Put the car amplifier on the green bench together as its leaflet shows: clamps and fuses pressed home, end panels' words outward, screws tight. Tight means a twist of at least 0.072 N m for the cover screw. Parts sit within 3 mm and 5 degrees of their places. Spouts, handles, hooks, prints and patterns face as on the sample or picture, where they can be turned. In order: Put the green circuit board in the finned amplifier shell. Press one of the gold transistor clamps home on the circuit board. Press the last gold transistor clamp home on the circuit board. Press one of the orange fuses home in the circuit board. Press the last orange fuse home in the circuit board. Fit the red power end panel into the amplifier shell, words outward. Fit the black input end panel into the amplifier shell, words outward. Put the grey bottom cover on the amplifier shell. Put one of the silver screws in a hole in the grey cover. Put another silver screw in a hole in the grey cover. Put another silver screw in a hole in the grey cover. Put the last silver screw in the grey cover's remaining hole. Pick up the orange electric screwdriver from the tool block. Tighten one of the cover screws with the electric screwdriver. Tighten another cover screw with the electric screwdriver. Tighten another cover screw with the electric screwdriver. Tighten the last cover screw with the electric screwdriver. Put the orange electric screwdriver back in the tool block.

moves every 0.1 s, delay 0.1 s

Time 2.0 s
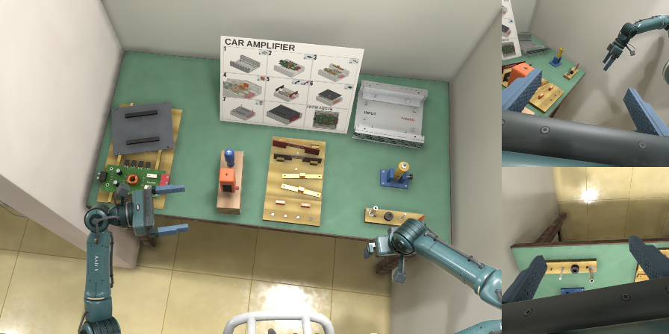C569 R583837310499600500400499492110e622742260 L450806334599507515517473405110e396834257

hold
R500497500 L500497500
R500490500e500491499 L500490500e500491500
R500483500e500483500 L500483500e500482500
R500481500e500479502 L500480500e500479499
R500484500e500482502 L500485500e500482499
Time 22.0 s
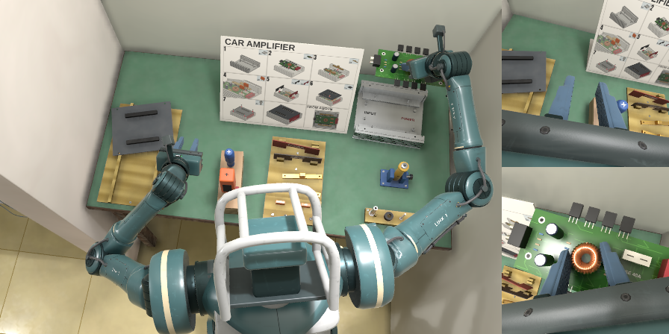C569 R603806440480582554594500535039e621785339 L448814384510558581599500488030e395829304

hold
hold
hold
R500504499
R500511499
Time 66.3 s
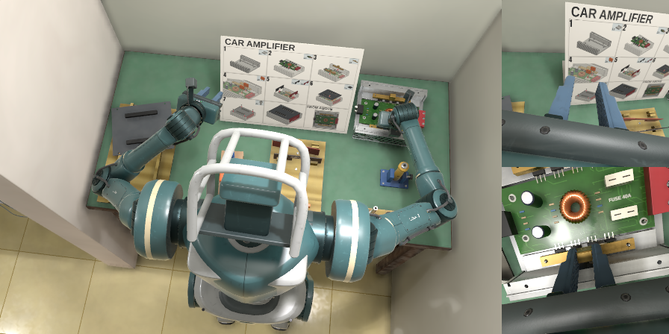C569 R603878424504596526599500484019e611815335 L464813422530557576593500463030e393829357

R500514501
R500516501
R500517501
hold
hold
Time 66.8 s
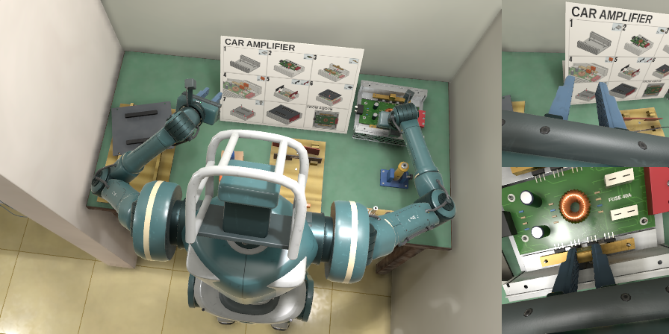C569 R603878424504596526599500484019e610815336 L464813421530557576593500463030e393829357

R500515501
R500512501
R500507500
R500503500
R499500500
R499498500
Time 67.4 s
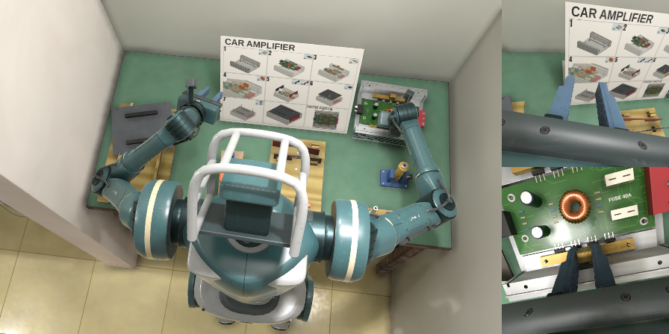C569 R603878424504596526599500484019e611815335 L464813422530558576593500464030e393829357

R499497500
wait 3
R500498500
R500499500
R500500500501500500511
hold
hold
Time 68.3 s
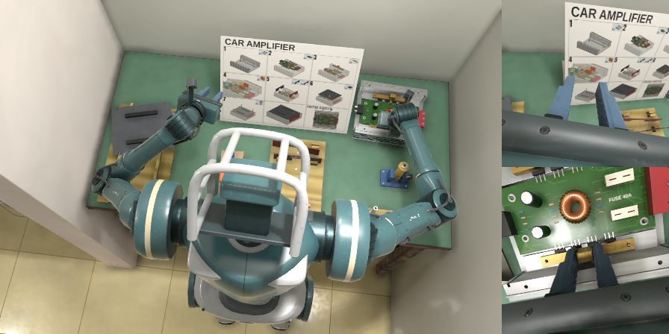C569 R603878424504596526599501484022e611815335 L464813422530558576593500463030e394829357

hold
R500500500
R500497500
R500492500
R499486500
R497481499
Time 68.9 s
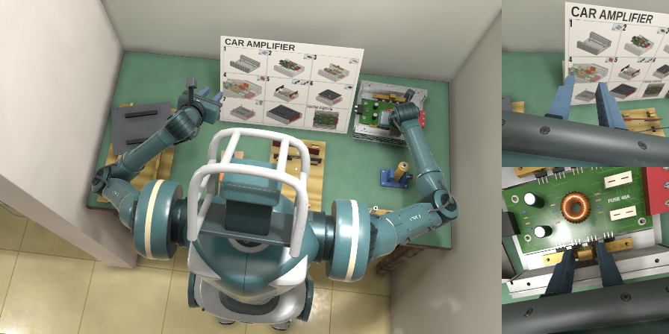C569 R603875424504596527599501484030e611814335 L464813422530558576593500463030e394829357

R492479496500501500500
R484479493500501500512
R474483489501502499500
R465488485
R458494481501502500500
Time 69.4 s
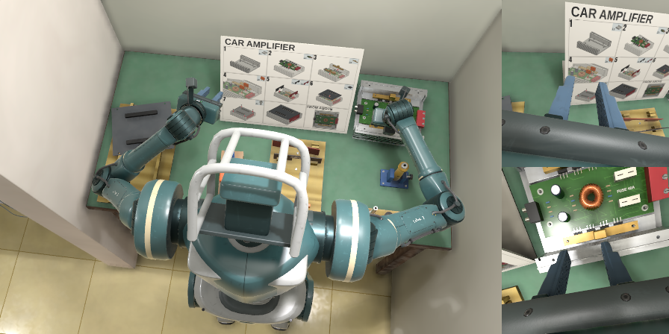C569 R596866421505596528598500482042e614811333 L464813422530558576593500463030e393829357

R454497478501503500500
R452498477501503500500
R452500478501503500500
R452501479501503500500
R452503478501503500500
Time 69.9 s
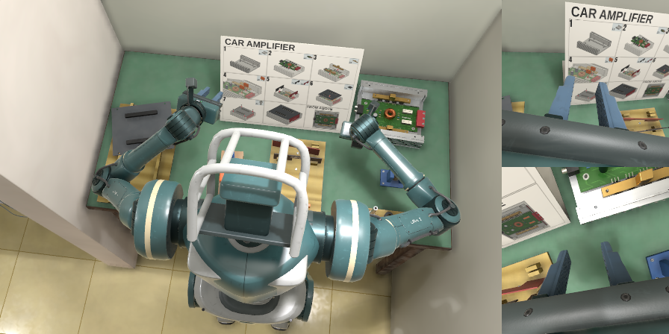C569 R572864409507595530597500477042e612815331 L464813422530558576593500463030e393829357

R452504478501503500500
R452505478500503500500
R452506478500503500500
R452507479501503500500e477516515
R452509478501503500500e479507522
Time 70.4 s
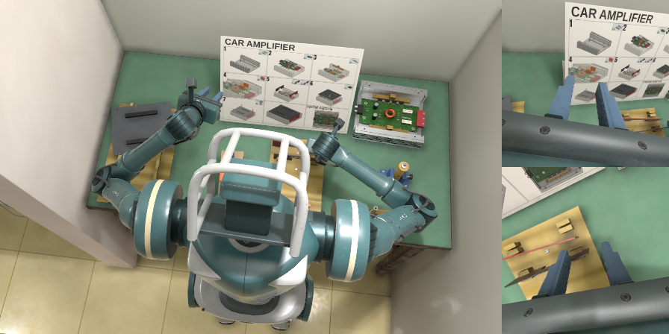C569 R544866395509595531596500471042e602826336 L464813422530558576593500464030e394829357

R455509479501503500500e480502527
R459509481501502500500e479500527
R466508484501502500500e480499523
R476506489e484499517
R485504493500501500500e489500510
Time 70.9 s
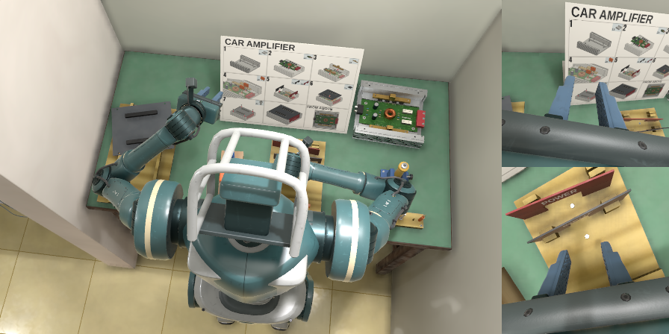C569 R523871384512594532594500467042e590828348 L464813422530558576593500464030e394829357

R493502496e495500505
R497501499
hold
hold
hold
hold
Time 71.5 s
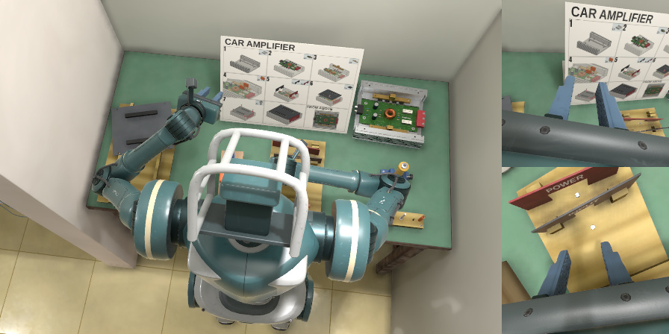C569 R520872383512594532594500466042e587828351 L464813422530558576593500463030e394829357

hold
R501501500
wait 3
B496498505
B486493518
B472485536
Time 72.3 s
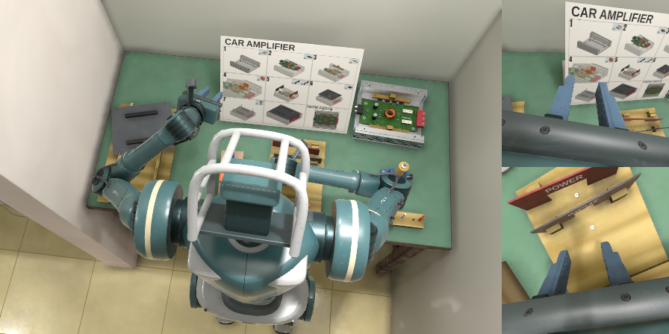C569 R520872383512594532594500467042e588828351 L464814421530558576593500464030e394829356

B461478551
B455475558
B456475558
B463480549
B475487533
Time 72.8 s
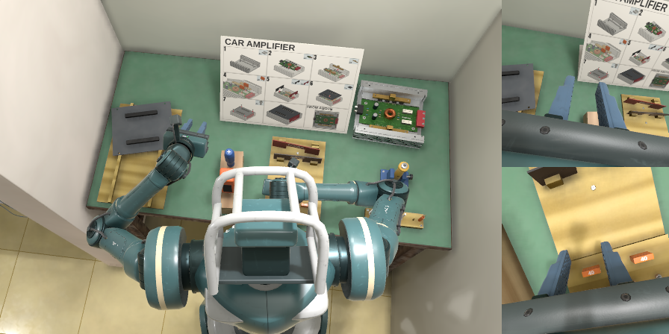C569 R515872368506594534598500482042e586828347 L453813397517558580598500479030e394829317

B489494514
hold
hold
hold
hold
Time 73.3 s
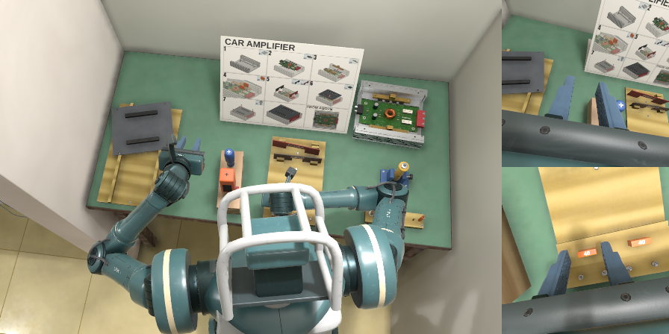C569 R513872360504594534599500490042e586828345 L449813384511558581599500487030e396829305

hold
hold
R500500499
R500499497e501496504
Re501495504
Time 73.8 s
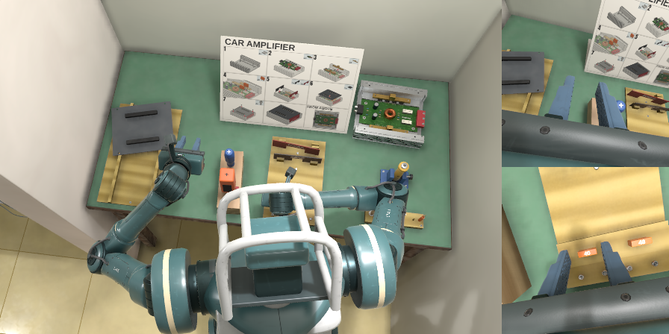C569 R513872360504594534599500490042e586828345 L449813384511558581599500487030e396829305

R500500500
hold
hold
R500505500e501499501
R500511500e501498502
R500517500e501497503
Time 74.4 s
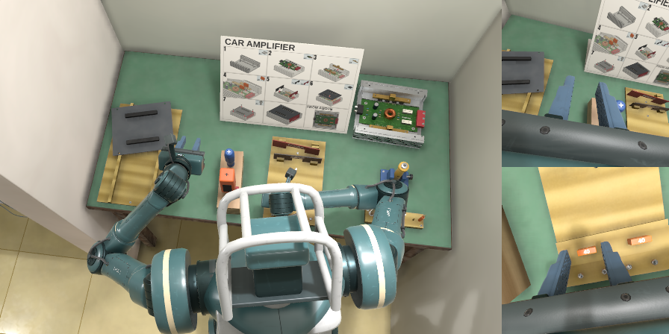C569 R513873360504594534599500490042e586826346 L449813384511558581599500487030e396829305

R500519500e500499501
R500515500e500501499
R500510499
R500505500
hold
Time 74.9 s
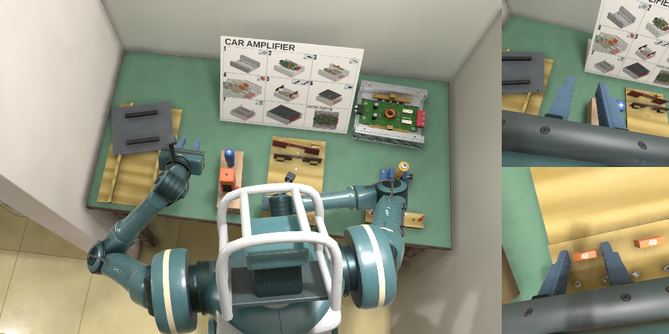C569 R513880360504594534599500490042e586826347 L449813384511558581599500487030e396829305

hold
hold
R500500499500500500460
R500500500500500500460
R500500500500500500463
hold
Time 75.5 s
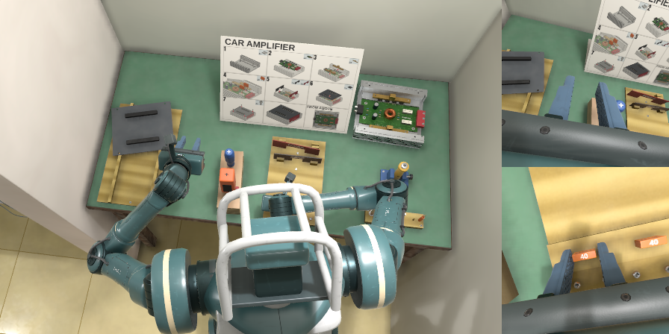C569 R513881360504594534599500490033e586826347 L449813384511558581599500487030e396829305

hold
hold
R500499500
R500496500
R500492500
R500488500e500494506
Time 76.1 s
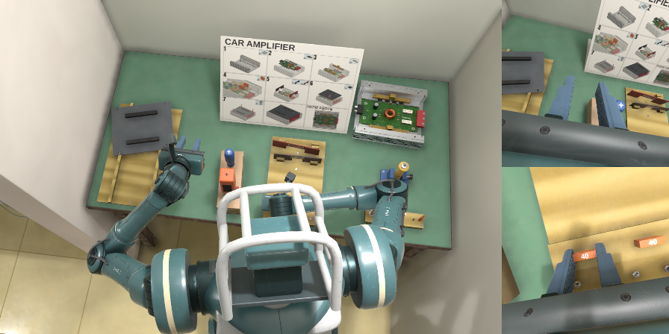C569 R513880360504594534599500490028e586826347 L449813384511558581599500487030e396829305

R502485502e502486511
R507483506e507482511
R515484511500501500500e516484505
R524485517e525483500
R532488523
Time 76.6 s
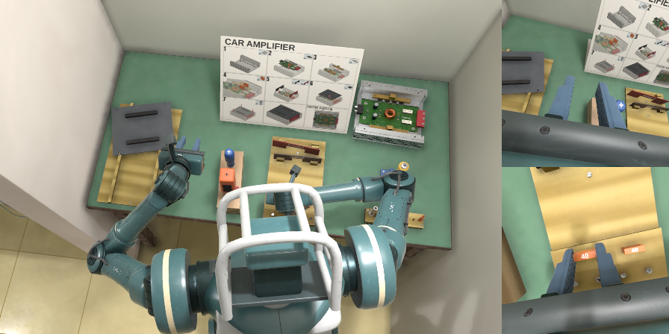C569 R518872363504594534599500489028e590820350 L449814384511558581599500487030e396829305

R539490529
R542491531500501500500
R543492532
R544493532
R544493531
